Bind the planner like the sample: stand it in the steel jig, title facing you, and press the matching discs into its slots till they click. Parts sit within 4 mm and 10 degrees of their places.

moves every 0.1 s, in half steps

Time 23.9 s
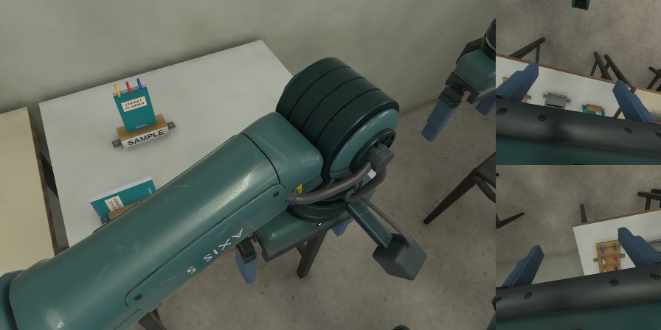C554 R582597343501600501411501454110e650574351 L513592287499600500412499453110e456555242

hold
B504502500
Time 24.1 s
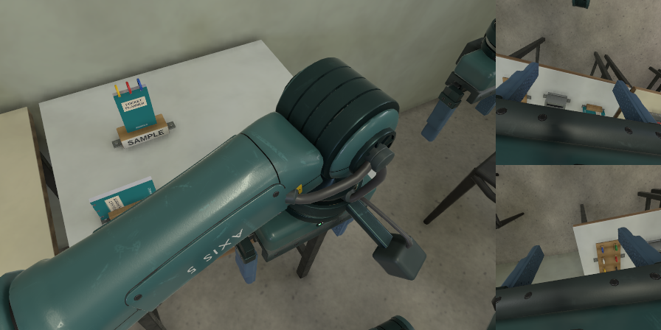C554 R582597343501600501411501454110e650574351 L513592287499600500412499453110e456555242

B514508499
B528515498
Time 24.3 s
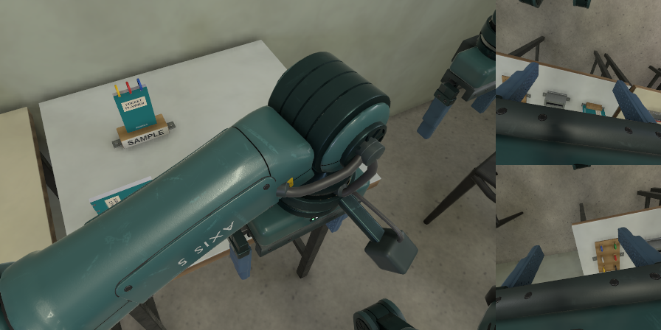C554 R580597345500600501411501454110e648574352 L510592289499600500412499453110e454555244

B540522497
B547526496
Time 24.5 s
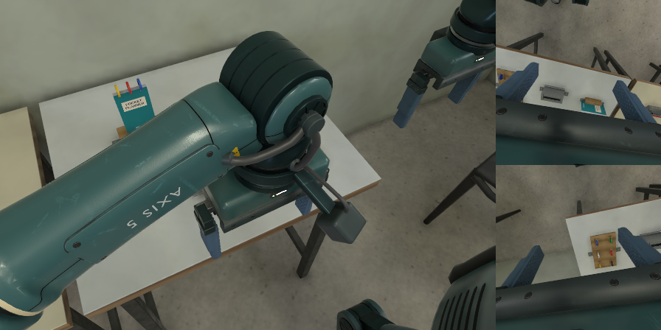C554 R571597351500600501411501454110e640574357 L501592296499600500411499454110e446555249

B550528496
B548527496
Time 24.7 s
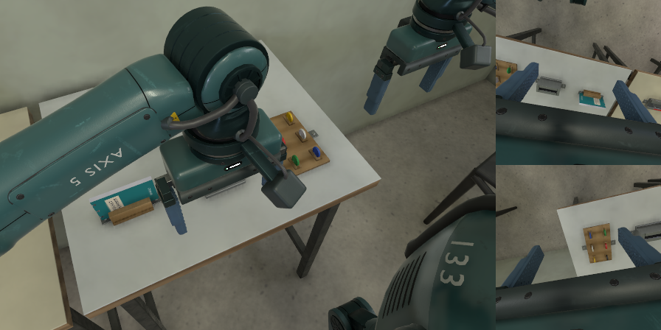C554 R561597358501600501411501455110e631574364 L490592303499600500411499454110e436555257

B542523497
B532517498
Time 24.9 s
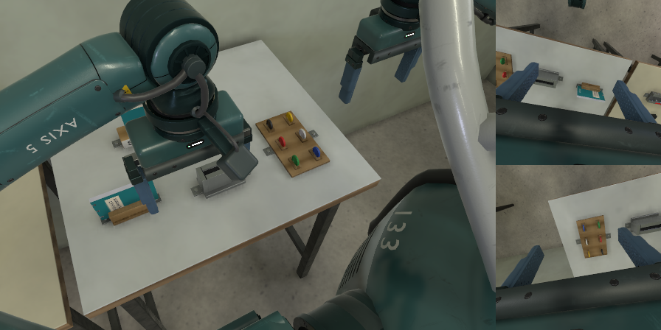C554 R553597364501600500411501455110e622574370 L482593310500600500411499454110e427555264

B519510499
hold
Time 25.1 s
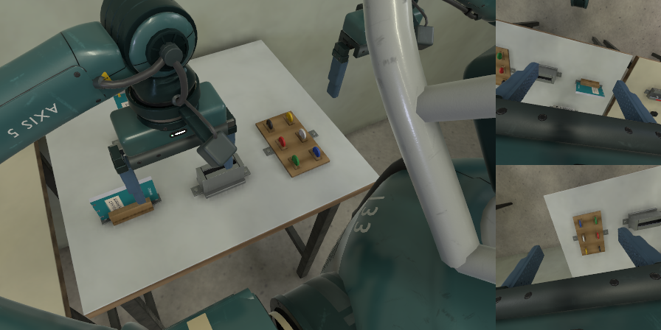C554 R550597366501600500411501455110e617574373 L479593312500600500411499455110e422555267

hold
hold
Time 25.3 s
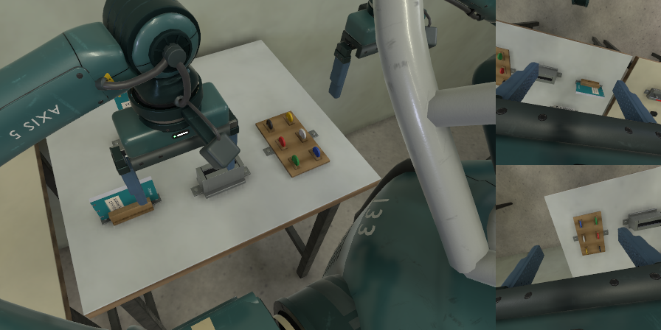C554 R551597365501600501411501455110e618574373 L480592311499600500411499455110e422555267

hold
hold
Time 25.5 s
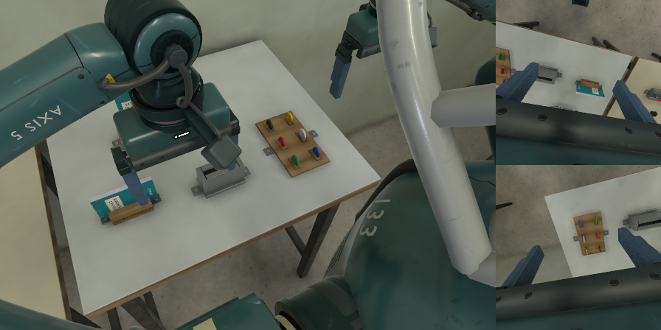C554 R551597365501600501411501455110e618574372 L480593311499600500411499455110e422555267

hold
hold
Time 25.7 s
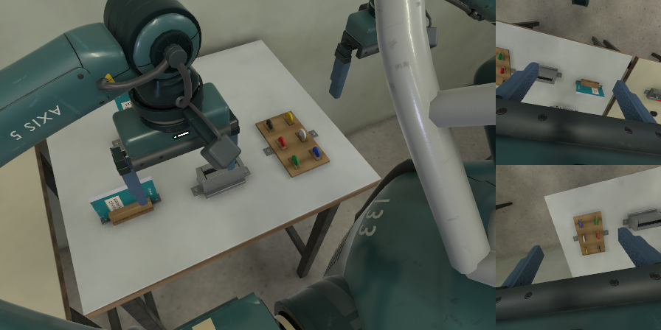C554 R551597365501600501411501455110e618574373 L480593311499600500411499455110e422555267

R493514512500500500460e503496500 L489510504498494493460
R487528525500500500460e508490499 L476520512495486486460
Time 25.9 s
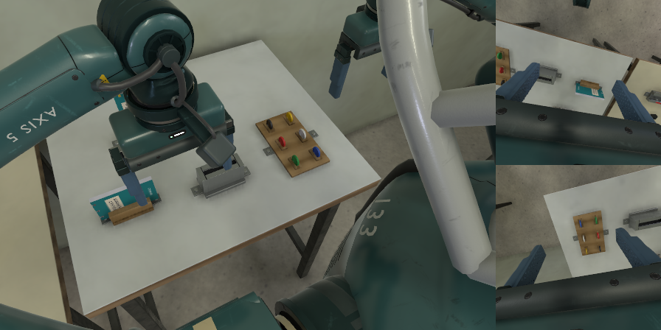C554 R550599367501600500411501455099e618573373 L478594312503600499412502452103e422555266

R480540537500500500460e506488499 L464530518494478481460
R477548545500500500460e504484501 L457534521494474478460
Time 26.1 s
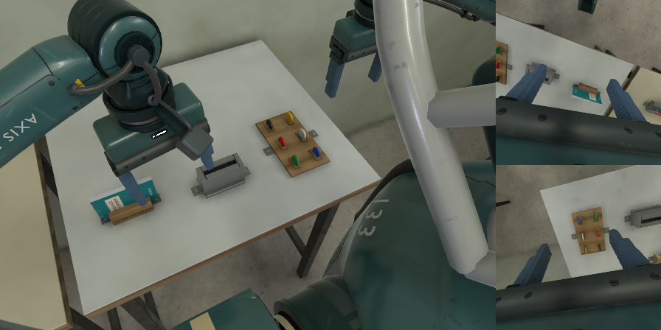C554 R547604371501600500411501455081e618572372 L474597314511599497417507444085e420559263

R476552549499500502460e494490501 L456536522492472477460
R477552551500502503460e490504503 L456536522491474476460
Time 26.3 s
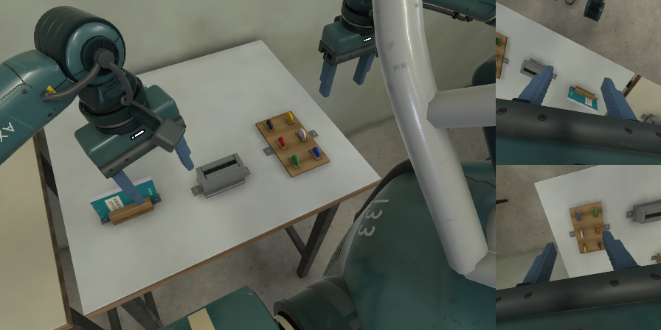C554 R545609377501600500411501455063e618571373 L469601316520598495424512436067e419563258

R477552551502502501460 L456536522492474474464
R476552549500500500461 L456536522492472474500e494522468
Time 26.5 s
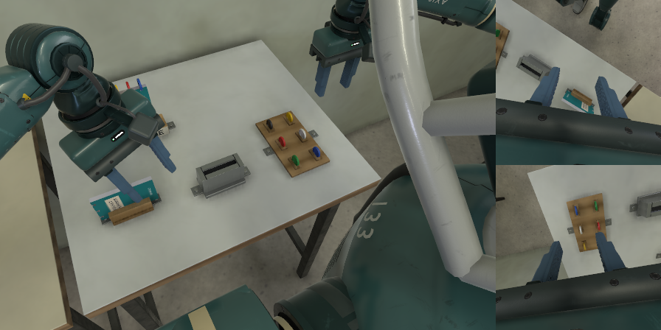C554 R542615382501600500410501456045e616572373 L465605318530595495433517428049e418567255

R474550548 L456534522492472477500
R477554548 L456538522492472477500
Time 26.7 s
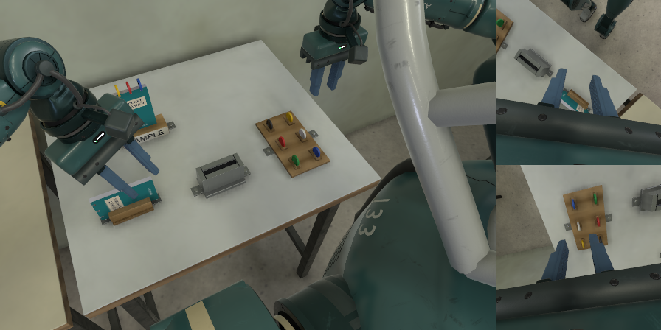C554 R540620387501600500410501455027e613574374 L460609321539592495442520421036e418568253

R477554548502500501500 L455536524493472475500
R476554549 L454534525493472475500
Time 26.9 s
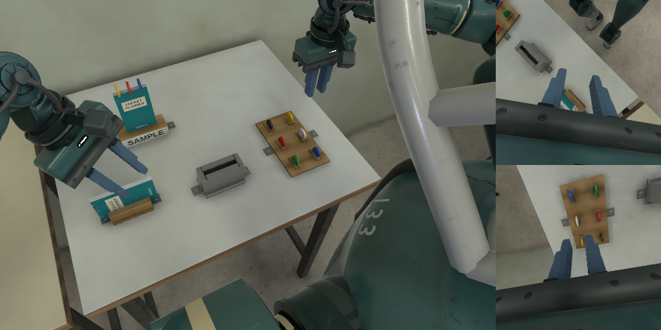C554 R537626393501600500411501455020e610576374 L455613323548588498453523415036e418570251

R476550549 L457534525492474477500
R476552549 L457536525491474476500
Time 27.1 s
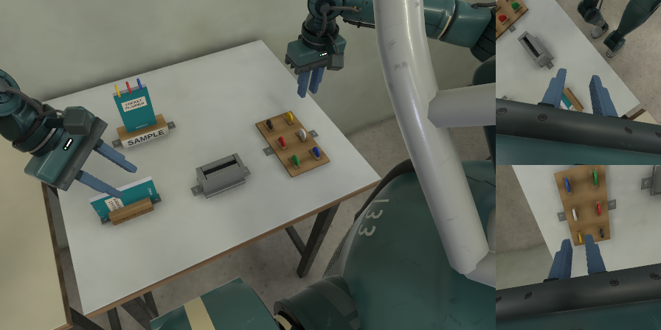C554 R535632398501600500411501455020e607578374 L450617326556583500464524410036e418573251

R476552549500502503500 L457534525491472476500
R475554547 L455534524492472477500
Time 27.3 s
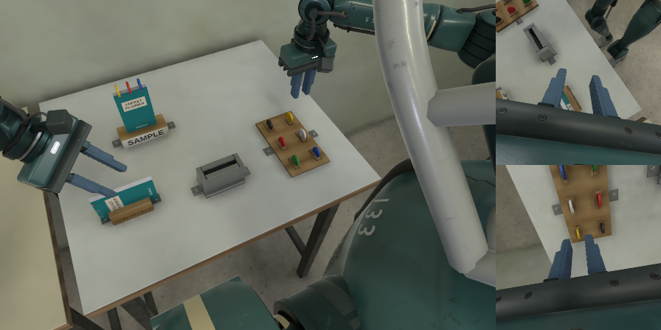C554 R533636402500600500410500456020e603581374 L446619328562579503473524407036e418575252

R480554540 L454534525493472475500
R483556532 L454534525492474474500
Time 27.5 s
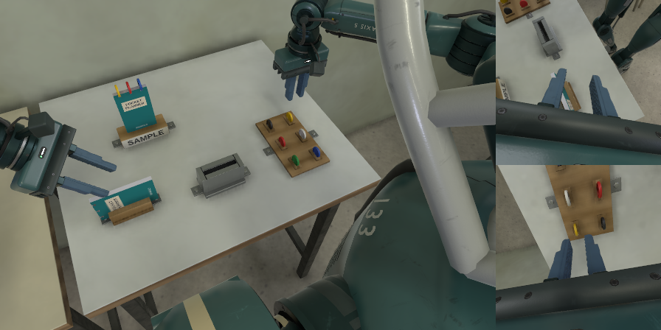C554 R531642407500600500410500456020e598583374 L441623330568573507486524404036e419578254

R489556522 L454534525491474476500
R494554511 L454534525492472477500
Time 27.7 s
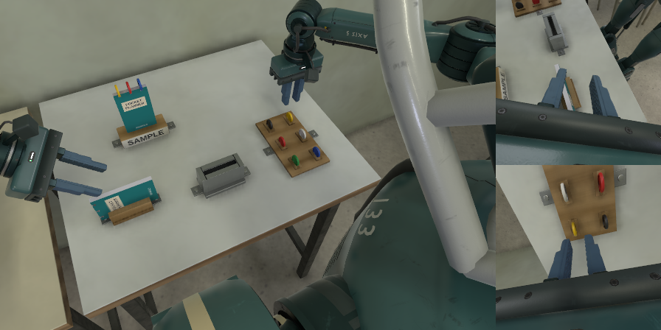C554 R529650409500600500410500456020e595586374 L435628334575564513500520402036e419581257

R498546506 L461534523492472477500
R499534502 L467532521492474477500
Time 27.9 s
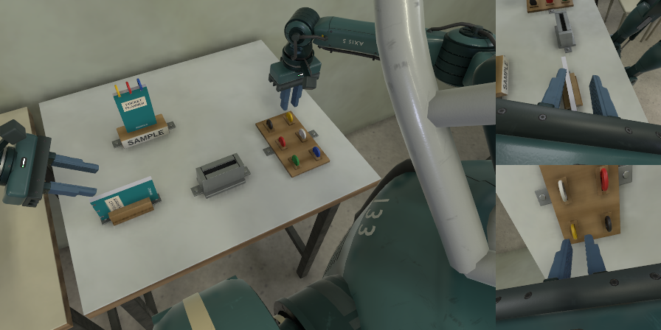C554 R529655410500600500410500456020e594588373 L431631336579558520512517402036e420584260

R500518500 L478534516493472475500
R500506500 L486534512492472474500
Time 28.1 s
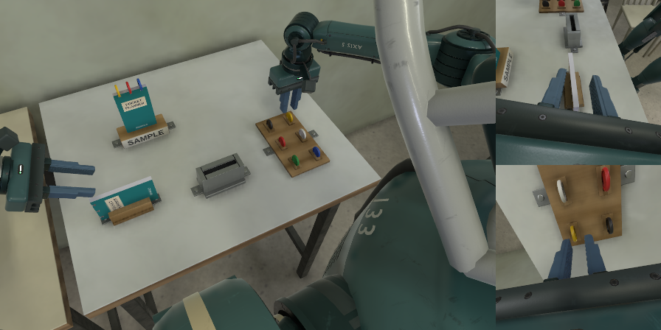C554 R529656410500600500410500456020e594589373 L429635338582551527524513404036e421587262

L492534507491472476500
L498534506492474477500
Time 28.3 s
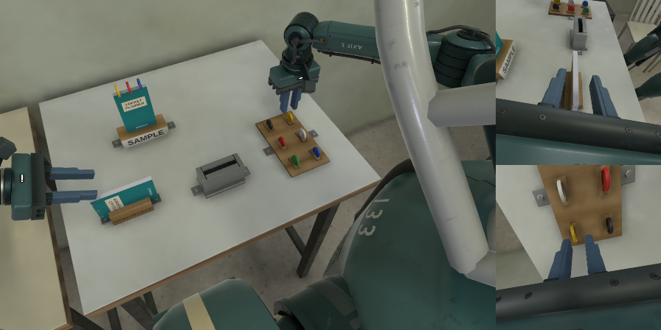C554 R529656410500600500410500456020e594589373 L428639338583544533534507406036e422590262

L499530504493478480500
L499522504495482484500
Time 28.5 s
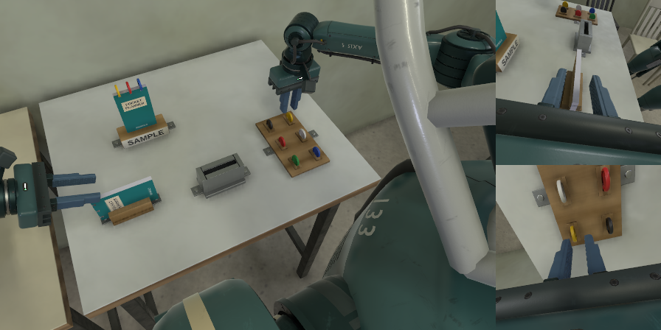C554 R529656410500600500410500456020e594589373 L428642339584539539542502409036e423593261

L500512503
hold
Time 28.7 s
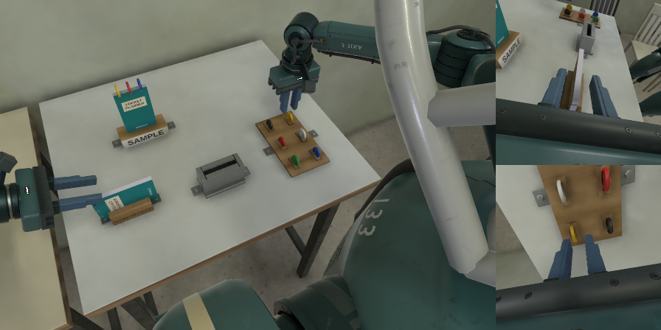C554 R529656410500600500410500456020e594589373 L428643339583537541544500410036e423595261

hold
hold
hold
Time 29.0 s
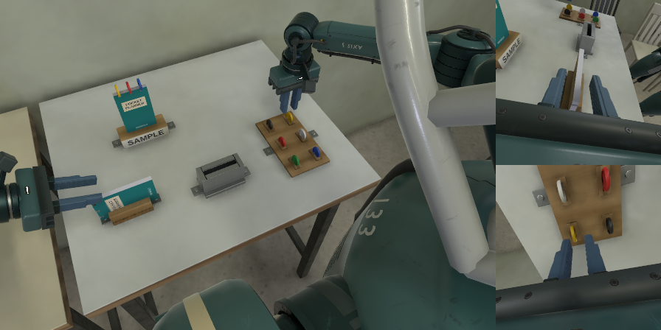C554 R529656410500600500410500456020e594589373 L428643339583537541544500410036e423595261

R508514503 L510518503
R512526507 L521536505
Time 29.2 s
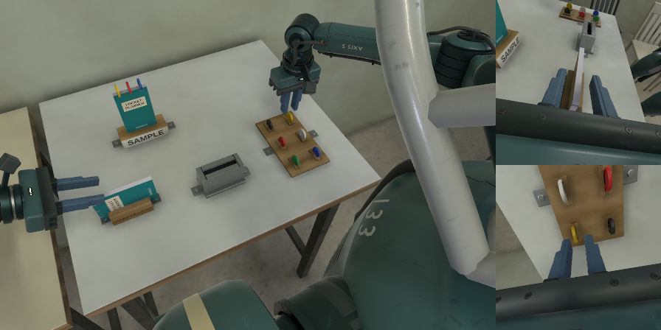C554 R530658410500600500410500456020e594589373 L430645339583537541544500410036e424595261

R511532506 L522542507e507514510
R503528502 L518536506500498500500e506510509
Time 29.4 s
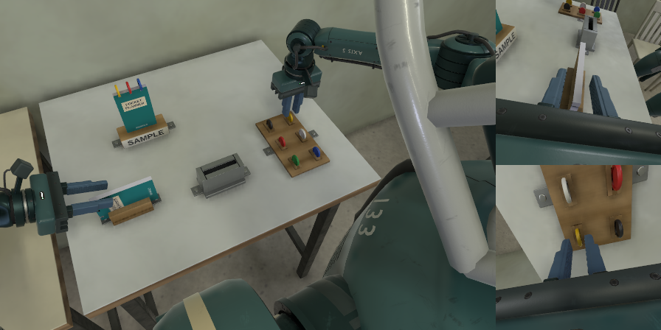C554 R531661411500600500410500456020e594591372 L432650340583537541544500410036e424597262

R500522500 L516528505
R500516500 L512522504
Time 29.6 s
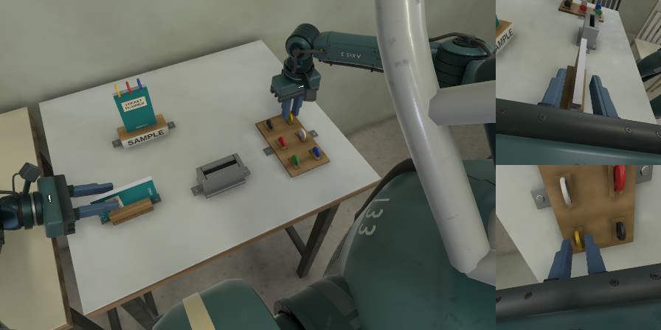C554 R531664411500600500410500456020e593592372 L433652341583537541545500410036e425598262

R500510500 L506512502
hold
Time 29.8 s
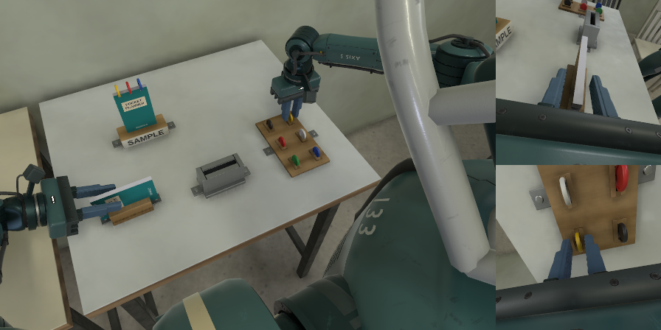C554 R531664411500600500410500456020e593592372 L434653341583537541545500410036e426599263

R500500500
R500500500500500500480 L500500500500500500465
hold
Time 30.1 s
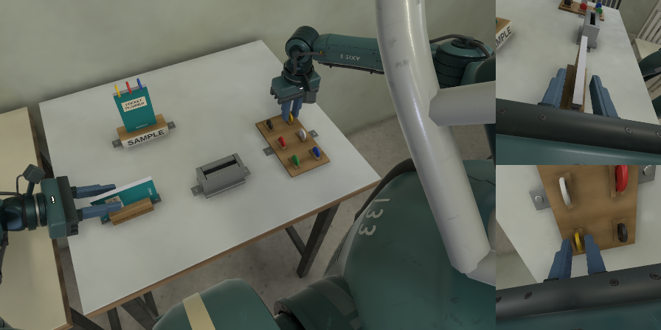C554 R531664411500600500410500456016e593592372 L434653341583537541545500410034e426599263

hold
hold
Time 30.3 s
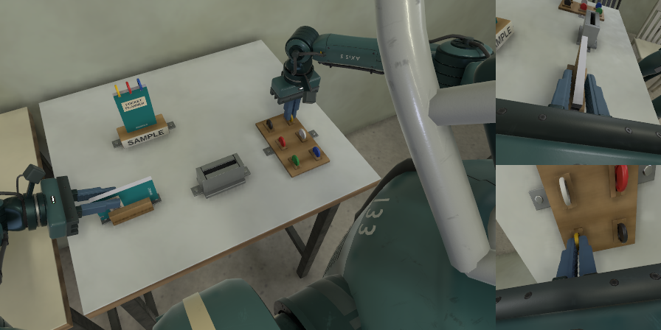C554 R531665411500600500410500456004e593593372 L434653341583537541545500410016e426599263

hold
hold
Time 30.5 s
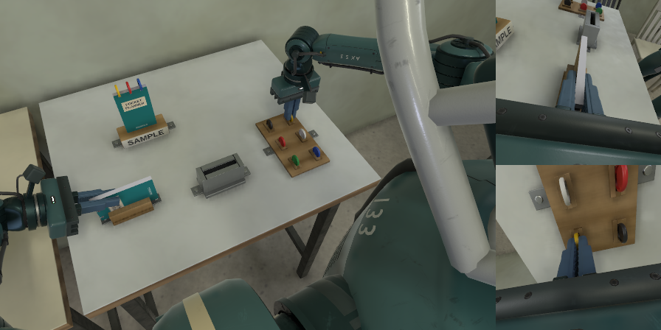C554 R531665411500600500410500456004e593593372 L434653341583537541545500410010e426599263

hold
hold
R502488501 L500480500
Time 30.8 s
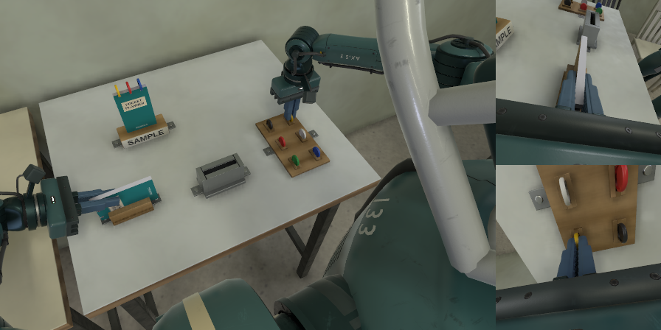C554 R531665411500600500410500456004e593593372 L434653341583537541545500410010e426599263

R502474501 L502458501
R502460501 L506436502498500503500
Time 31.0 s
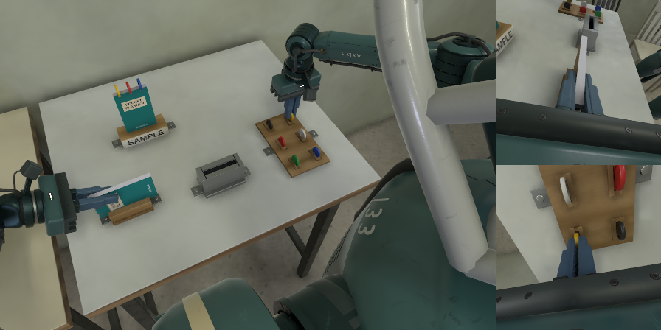C554 R531662411500600500410500456004e594591372 L434649341583537541545500410010e424597261

R502456497 L514428505496500509500
R505454496 L529440511490500520500
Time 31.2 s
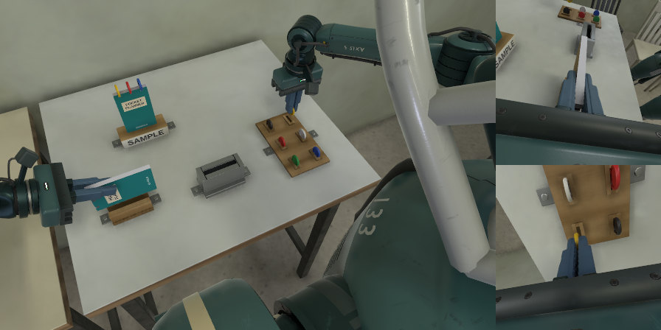C554 R531657411500600500410500456004e595589373 L435642342582541541545500411010e422592257

R511454496 L544460518486500529500
R519458494 L552472521483500532500
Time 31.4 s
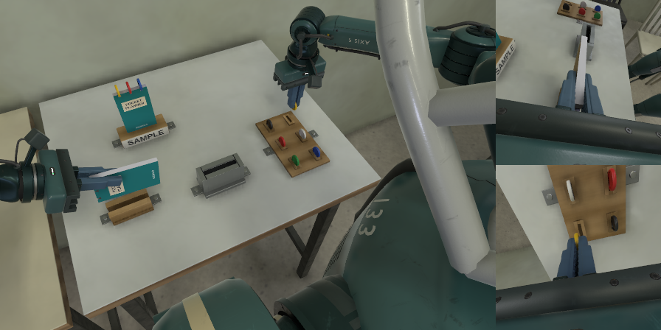C554 R532652410500600500410500456004e597587373 L440637343577552538545500411010e420587255

R525462493 L552476521484500535500
R529464491 L549478519484500535500
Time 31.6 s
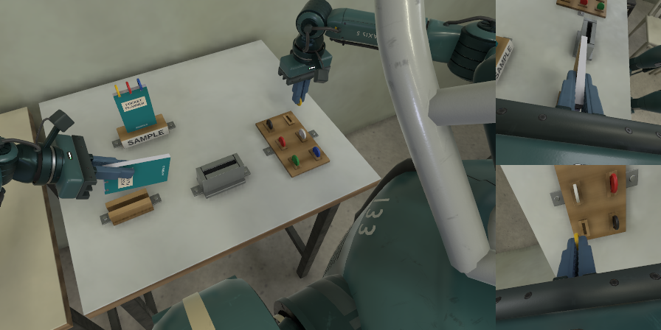C554 R535648410500600500410500456004e601585374 L446635346569564534545500410010e419583255

R532464491 L547476520483500532500
R532466491 L550478520483500532500
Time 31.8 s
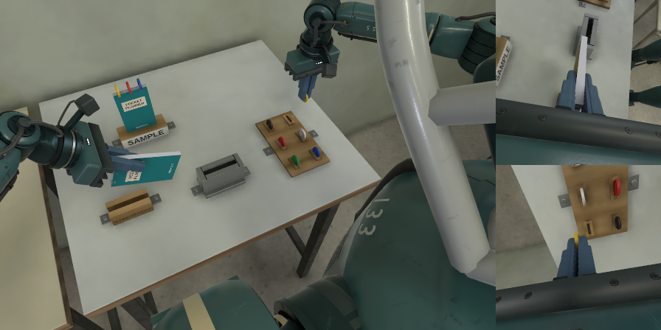C554 R538644409500600501410500456004e605583374 L451632348560574530545500411010e419579258

R532468491 L550480520482500534500e506454549
R532466491 L550482520482500534500
